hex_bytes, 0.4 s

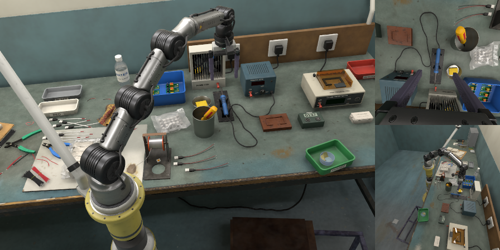R 83 759 1074, 0 100 -3, -100 0 -7, 80. Camera 942, -5 68 73, 100 7 0

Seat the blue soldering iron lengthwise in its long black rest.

done
